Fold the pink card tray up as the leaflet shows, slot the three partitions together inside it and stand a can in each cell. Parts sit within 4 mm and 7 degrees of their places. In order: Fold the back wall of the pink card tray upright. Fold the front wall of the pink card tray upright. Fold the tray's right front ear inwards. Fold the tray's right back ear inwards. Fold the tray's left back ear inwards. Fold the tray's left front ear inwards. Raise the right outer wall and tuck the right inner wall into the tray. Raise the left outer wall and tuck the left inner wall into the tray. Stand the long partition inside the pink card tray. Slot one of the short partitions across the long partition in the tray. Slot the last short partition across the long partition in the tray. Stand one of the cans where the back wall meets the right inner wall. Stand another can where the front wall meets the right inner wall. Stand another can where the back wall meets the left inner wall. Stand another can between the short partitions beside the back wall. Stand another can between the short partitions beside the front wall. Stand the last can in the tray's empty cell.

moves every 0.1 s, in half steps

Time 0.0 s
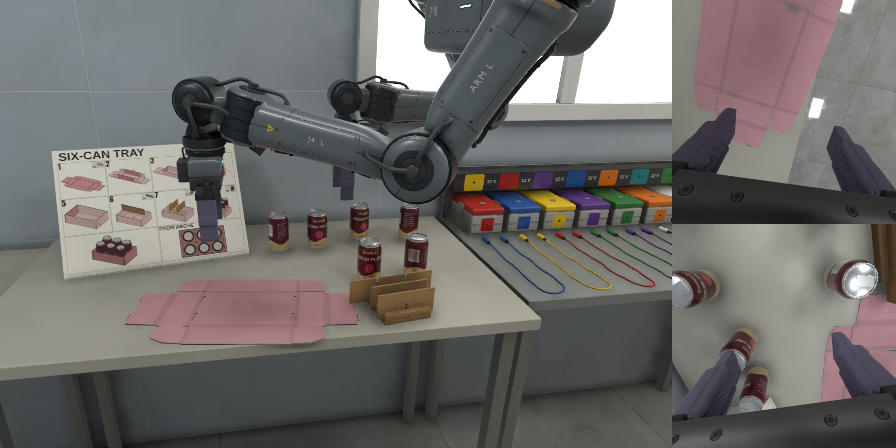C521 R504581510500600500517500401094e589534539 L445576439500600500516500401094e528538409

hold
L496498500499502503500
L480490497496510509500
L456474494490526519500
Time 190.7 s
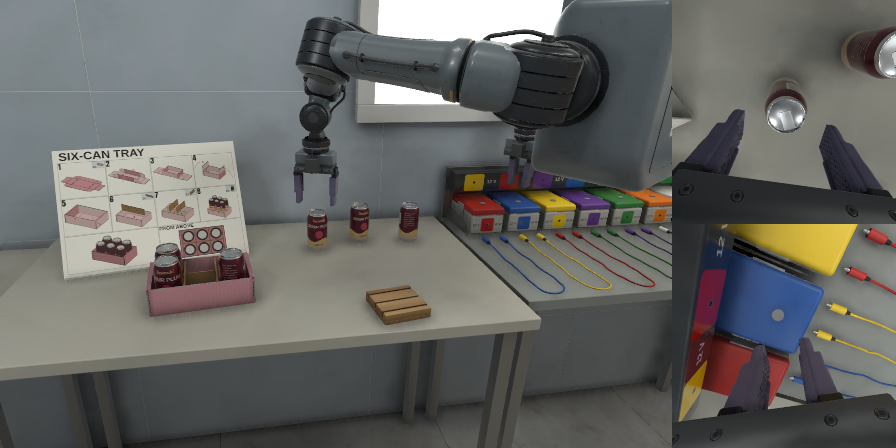C521 R632593570500600500565500424032e700499572 L487595532500600500597500477078e495503462

L502550504
L502558502
L500550500
L500536500
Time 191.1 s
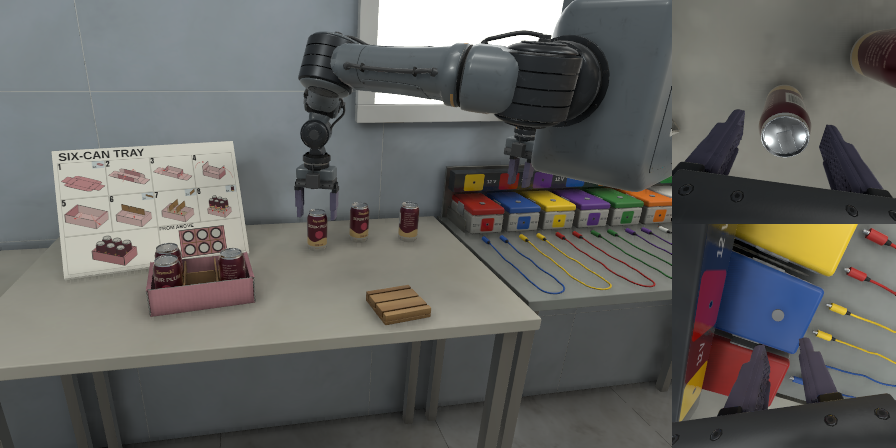C521 R632593570500600500565500424032e700499572 L488605532500600500597500477078e496509464

L500522500500500500466
L500512500
hold
hold
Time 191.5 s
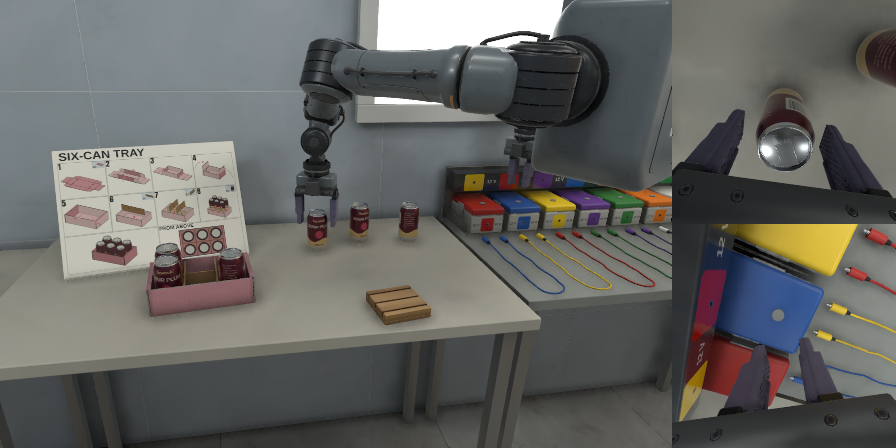C521 R632593570500600500565500424032e700499572 L488609532500600500597500477078e496511465

L500500500
hold
hold
hold
hold
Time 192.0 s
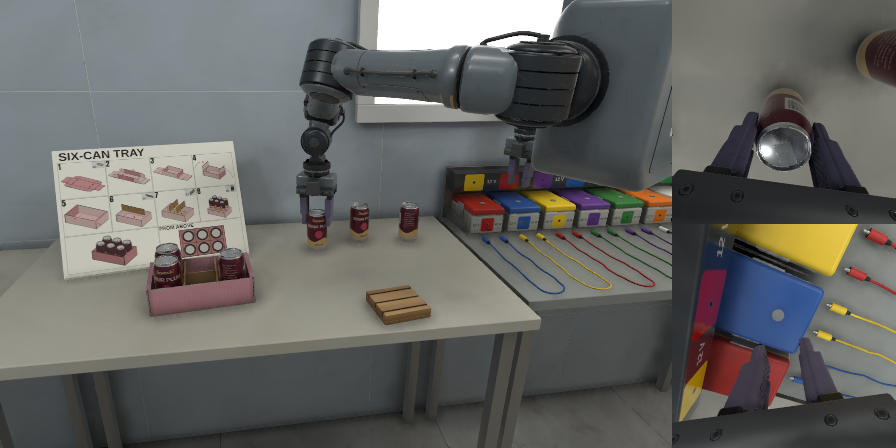C521 R632593570500600500565500424032e700499572 L488609532500600500597500477052e496511465

L487480485500502500500
L471460467500504500500
L454450446502506500500e470458443
L443452430500506500500
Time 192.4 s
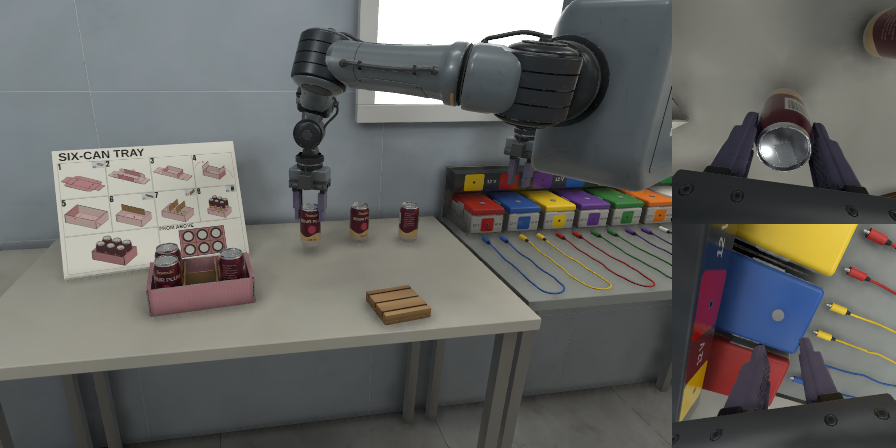C521 R632593570500600500565500424032e700499572 L482602525500600500597500474052e492506457

L439456424500508500500
L439458424500508500500
L437458426500508500500
L437456426498508500500
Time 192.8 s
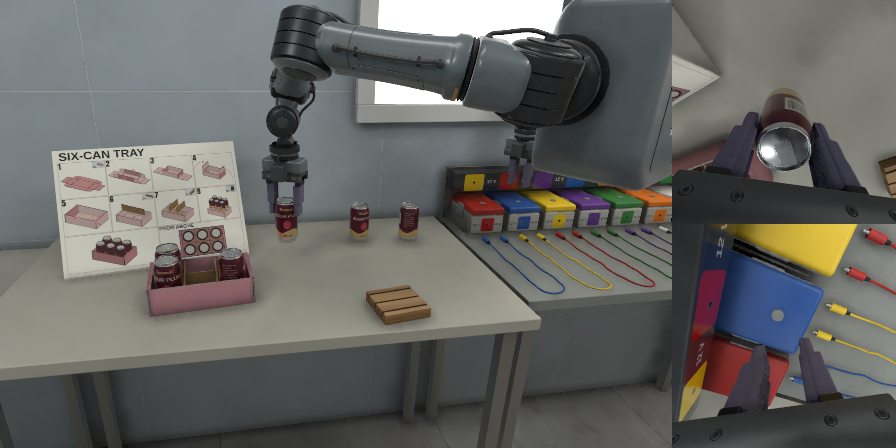C521 R632593570500600500565500424032e700499572 L468593508500600501595500468052e486499441

L437456424498508500500
L437458424500508500500
L437458424500508500500
L437460424500508500500
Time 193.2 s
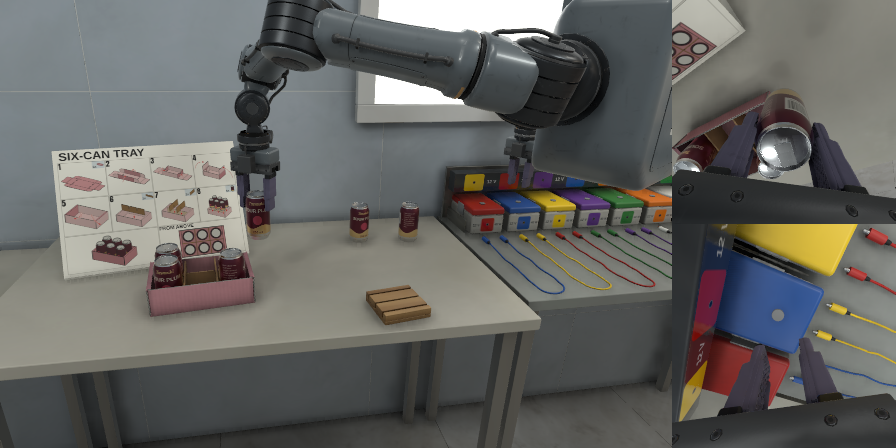C521 R632593570500600500565500424032e700499572 L454584491500600500593500462052e484495427

L435470424500508500500
L433482420500510500500
L433490418500510500500e501494466
L435494420498508500500
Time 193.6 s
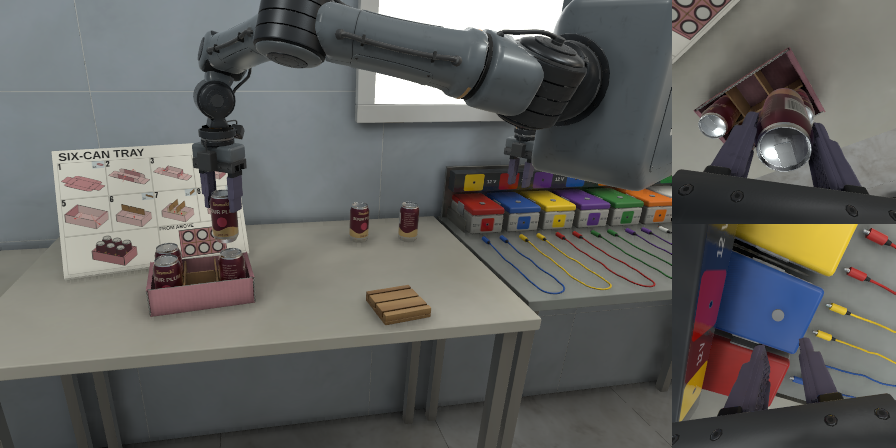C521 R632593570500600500565500424032e700499572 L441579476501600501590500457052e484493417

L444496434500506502500
L458498452500504502500
L477500475
L492500494500502500500
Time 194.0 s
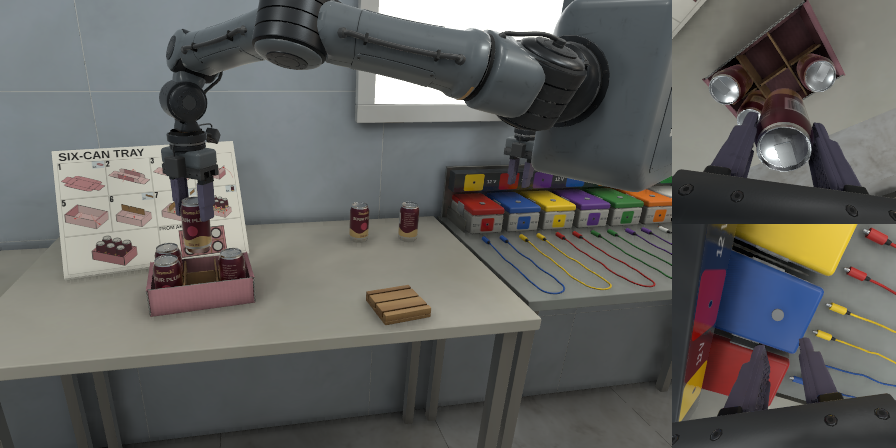C521 R632593570500600500565500424032e701499572 L430579462500600500588500453052e484494415

hold
hold
L500528500
L500558500
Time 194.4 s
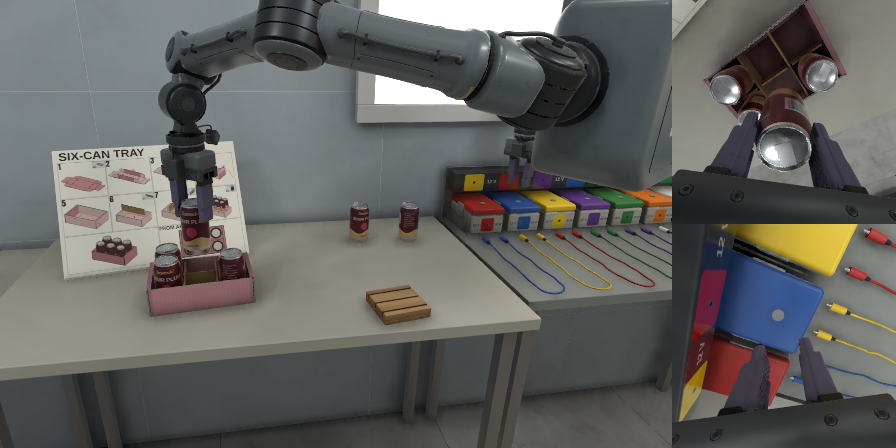C521 R632593570500600500565500424032e700499572 L430581462500600500588500452052e484495415

L502574500
L500576502
L500576500
L500574498
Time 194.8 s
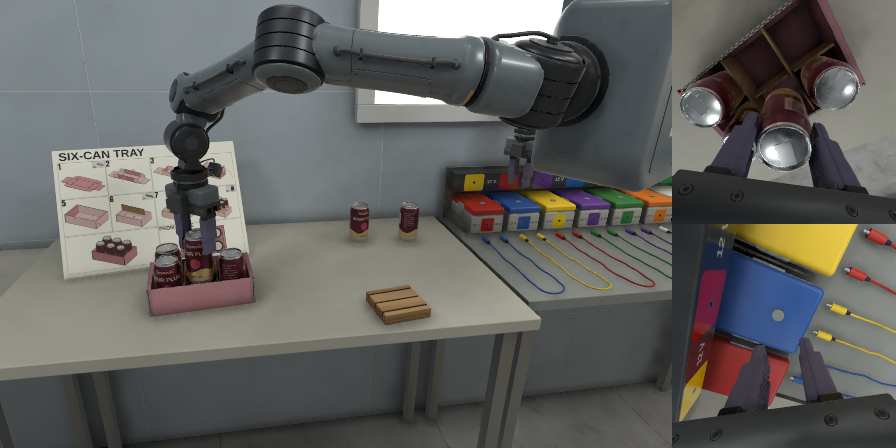C521 R632593570500600500565500424032e700499572 L430596463500600500588500452052e482503417

L500560500
L500542500500500500512
L498522500
hold
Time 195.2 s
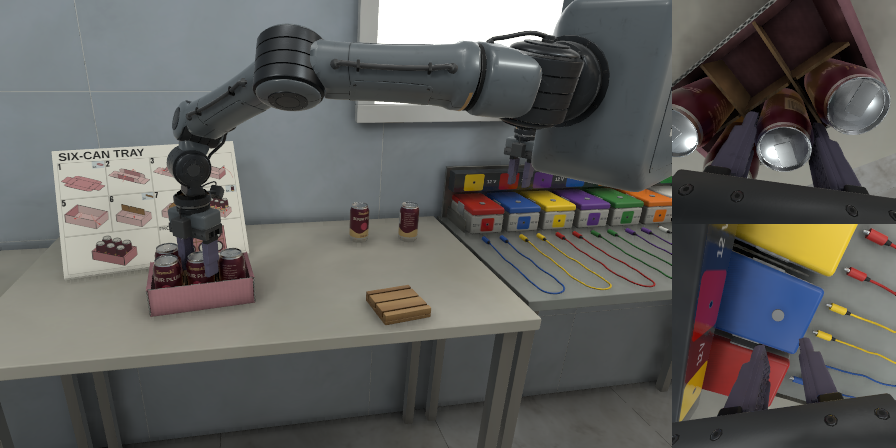C521 R632593570500600500565500424032e700499572 L430608462500600500588500452052e482508419

L500504500
hold
hold
L500498500
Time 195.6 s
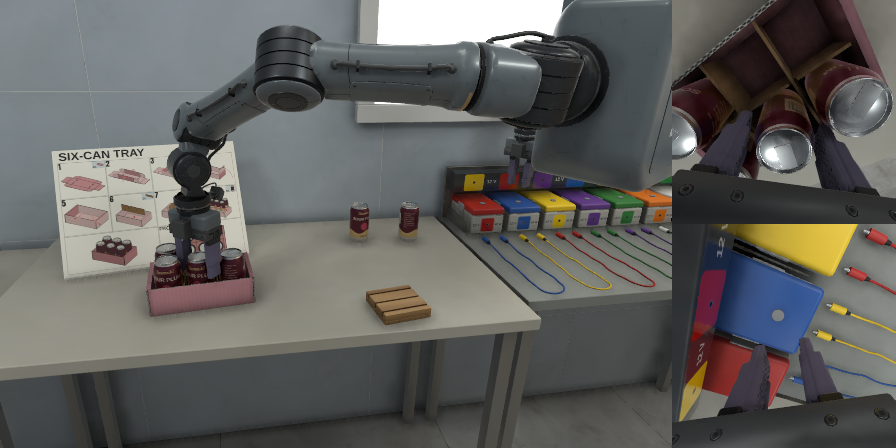C521 R632593570500600500565500424032e700499572 L430609462500600500588500452064e482508419

hold
hold
hold
L500472500
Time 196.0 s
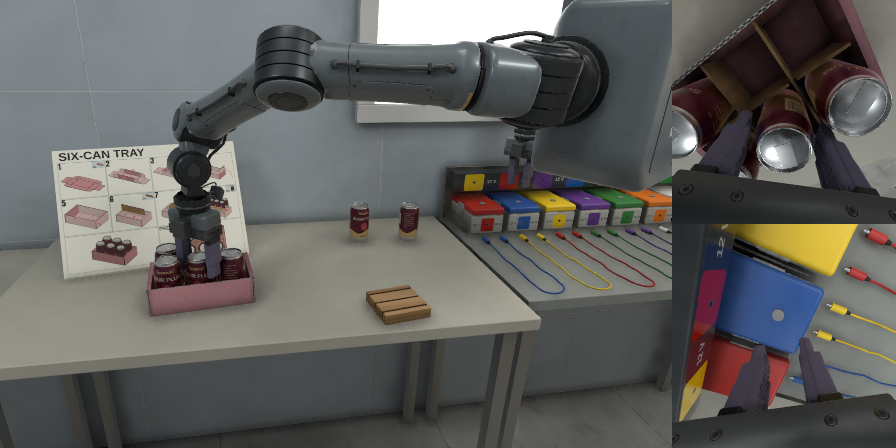C521 R632593570500600500565500424032e700499572 L430608462500600500588500452064e482508419

L506444504500500500514
L523440523500502500500
L546454546500504500500
L564476562500506500500
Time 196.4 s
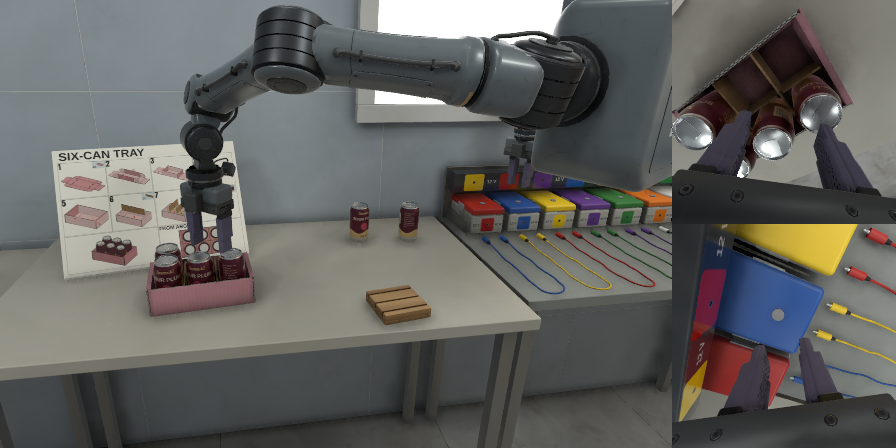C521 R632593570500600500565500424032e700499572 L437597470500600501587500451073e483502416

L571492571498506500500
L575498575500506500500
L577498575500506500500
L577498573500506500500
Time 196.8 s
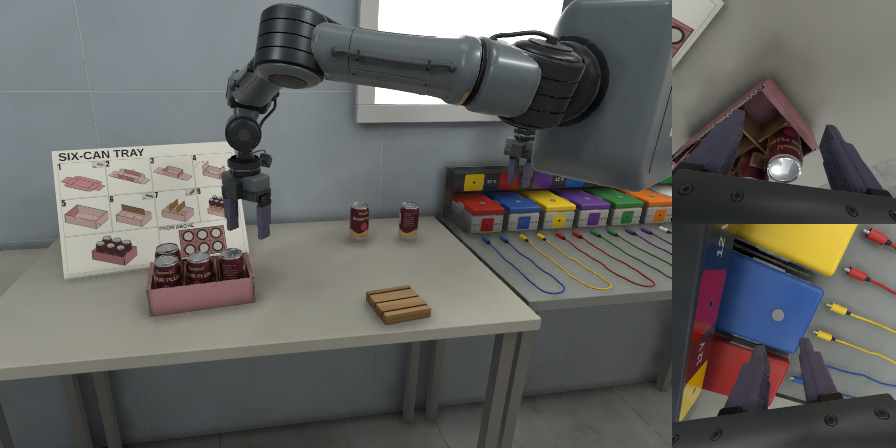C521 R632593570500600500565500424032e700499572 L454596486499600500584500446078e483501422

L577498575500508498500
L575500575500506498500
L575498575500506500500
L575498575500508500500
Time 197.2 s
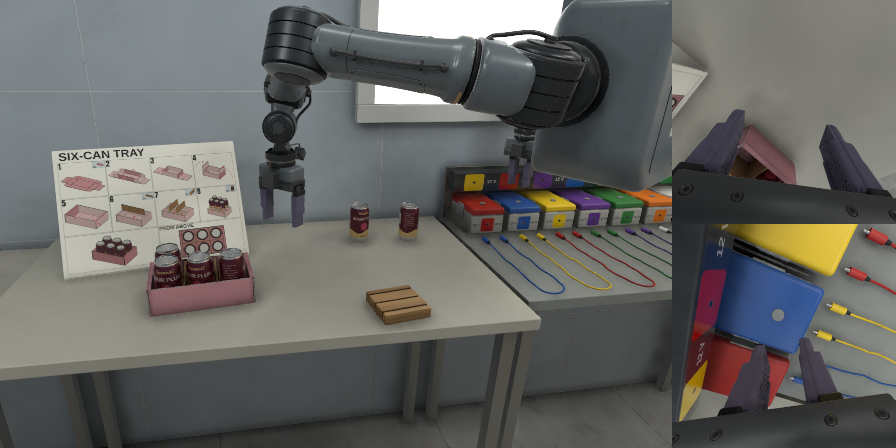C521 R632593570500600500565500424032e700499572 L471596502500600500582500442078e484501433

L575500573500508500500
L575498575500506500500
L575498575500506498500
L575498575502506498500
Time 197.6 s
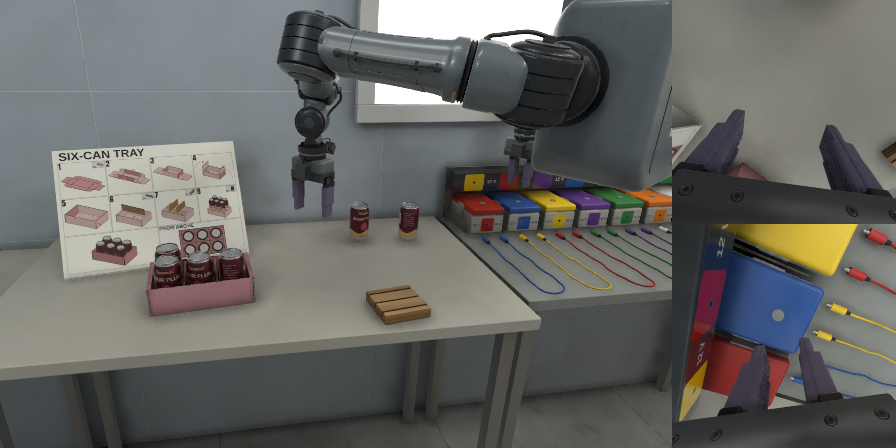C521 R632593570500600500565500424032e700499572 L488595519500600500578500438078e488501448

L575498573502506500500
L575498573500506500500
L577498573500508500500e545498578
L573498571500506500500e551482574
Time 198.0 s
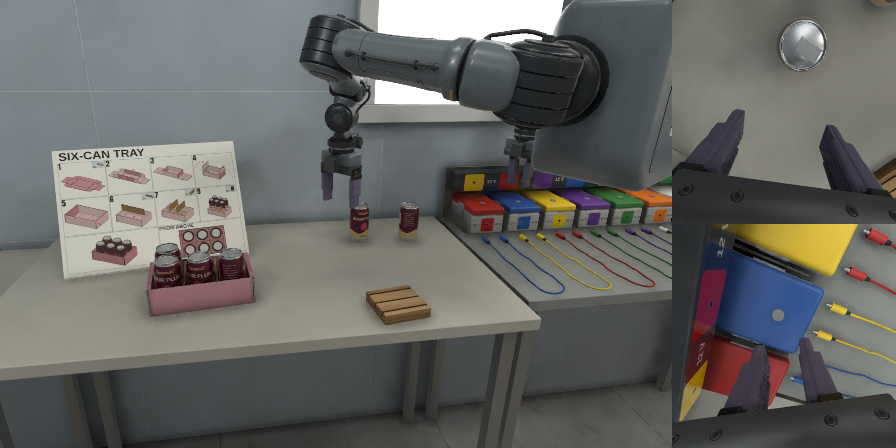C521 R632593570500600500565500424032e700499572 L503595533500600500576500434078e496502464

L566498566500506500500e554484568
L556498558500506500500
L546498546
L525500525502502500500
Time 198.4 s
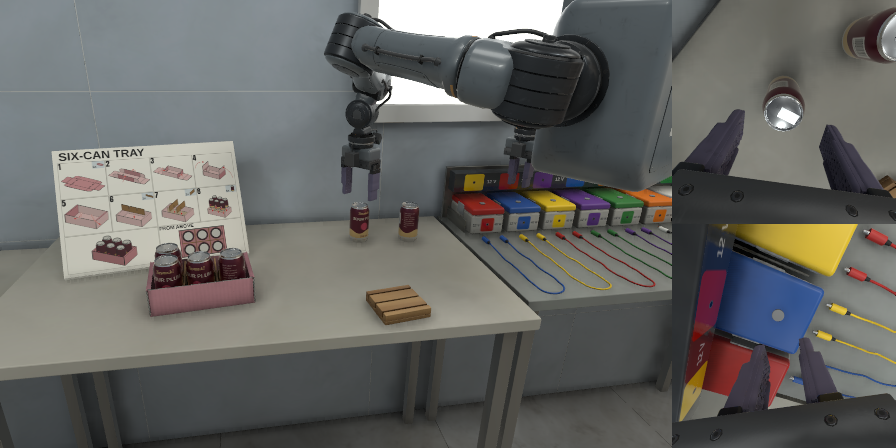C521 R632593570500600500565500424032e700499572 L517595547500600500573500432078e507500478

L508500506
hold
L500500500
L498504502
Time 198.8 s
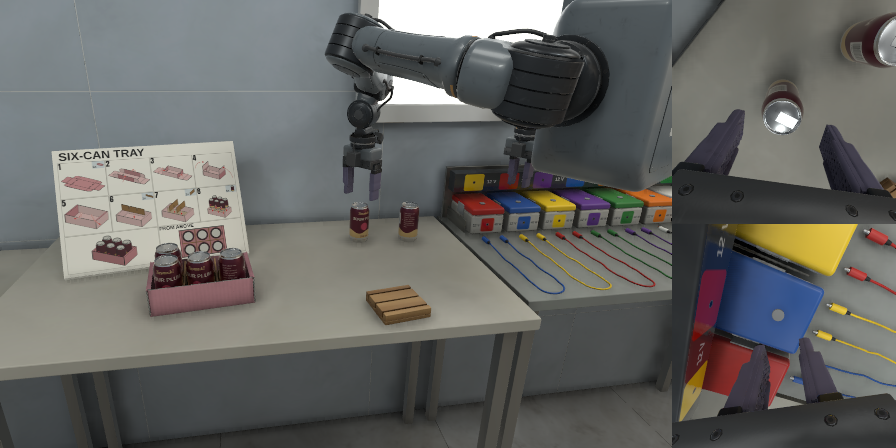C521 R632593570500600500565500424032e700499572 L517595547500600500573500431078e508500478

L496526502
L496548500
L498556500
L498550500
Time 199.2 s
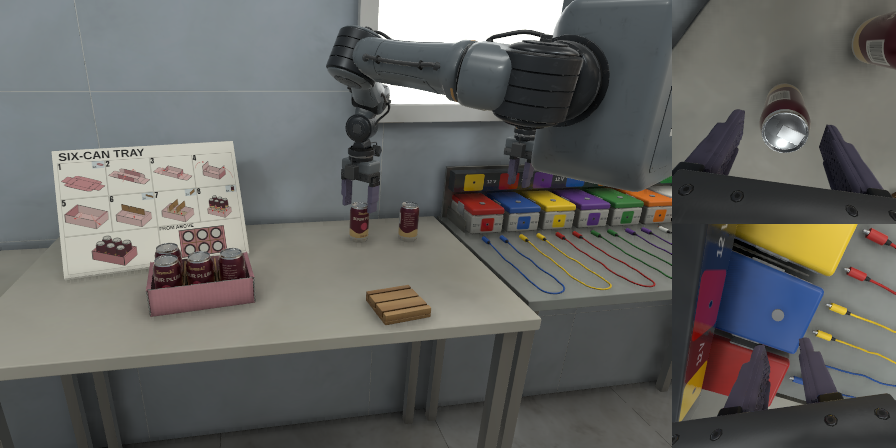C521 R632593570500600500565500424032e700499572 L516605547500600500573500431078e508505479

L500536500500500500500
L500522500500500500466
L500510502
L498506500
